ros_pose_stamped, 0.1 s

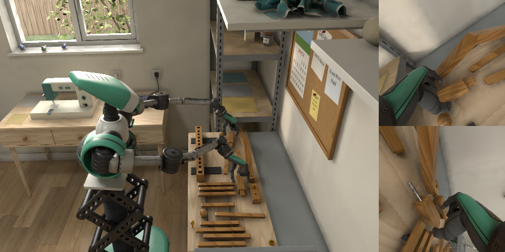R 648 -35 65, 0 -64 -77, 100 0 0, 36, tips 15 12 125, 15 82 126, 6 44 74, -10 40 66, -22 39 60. L 644 405 66, -2 -17 -98, -100 9 0, 36, tips 15 -12 125, 15 -82 126, 6 -44 74, -10 -40 66, -22 -39 60. Base. Camera 425 -1316 1185, -2 85 -52, 100 0 -3
right_pose: {position: {x: 0.6476, y: -0.0350, z: 0.0650}, orientation: {x: 0.664, y: 0.666, z: -0.241, w: 0.239}}
right_gripper: {position: 0.0359}
right_thumb: {thumb_x: 0.0153, thumb_y: 0.0118, thumb_z: 0.1246}
right_index: {index_x: 0.0150, index_y: 0.0818, index_z: 0.1256}
right_middle: {middle_x: 0.0061, middle_y: 0.0436, middle_z: 0.0743}
right_ring: {ring_x: -0.0101, ring_y: 0.0401, ring_z: 0.0661}
right_little: {little_x: -0.0215, little_y: 0.0389, little_z: 0.0596}
left_pose: {position: {x: 0.6442, y: 0.4053, z: 0.0664}, orientation: {x: 0.672, y: -0.735, z: 0.058, w: 0.067}}
left_gripper: {position: 0.0361}
left_thumb: {thumb_x: 0.0153, thumb_y: -0.0118, thumb_z: 0.1246}
left_index: {index_x: 0.0154, index_y: -0.0821, index_z: 0.1256}
left_middle: {middle_x: 0.0064, middle_y: -0.0436, middle_z: 0.0745}
left_ring: {ring_x: -0.0100, ring_y: -0.0404, ring_z: 0.0660}
left_little: {little_x: -0.0218, little_y: -0.0391, little_z: 0.0597}
base: {forward: 0.0000, left: 0.0000, turn_left: 0.000}

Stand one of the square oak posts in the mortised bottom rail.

right_pose: {position: {x: 0.6467, y: -0.0083, z: 0.0659}, orientation: {x: 0.669, y: 0.677, z: -0.217, w: 0.218}}
right_thumb: {thumb_x: 0.0153, thumb_y: 0.0117, thumb_z: 0.1246}
right_index: {index_x: 0.0151, index_y: 0.0820, index_z: 0.1256}
right_middle: {middle_x: 0.0061, middle_y: 0.0443, middle_z: 0.0744}
right_ring: {ring_x: -0.0105, ring_y: 0.0402, ring_z: 0.0662}
right_little: {little_x: -0.0213, little_y: 0.0389, little_z: 0.0597}
left_pose: {position: {x: 0.6442, y: 0.4057, z: 0.0662}, orientation: {x: 0.672, y: -0.735, z: 0.058, w: 0.067}}
left_gripper: {position: 0.0359}
left_thumb: {thumb_x: 0.0153, thumb_y: -0.0117, thumb_z: 0.1246}
left_index: {index_x: 0.0155, index_y: -0.0821, index_z: 0.1256}
left_middle: {middle_x: 0.0064, middle_y: -0.0429, middle_z: 0.0745}
left_ring: {ring_x: -0.0100, ring_y: -0.0404, ring_z: 0.0654}
left_little: {little_x: -0.0216, little_y: -0.0391, little_z: 0.0597}
base: {forward: -0.0001, left: 0.0001, turn_left: 0.000}
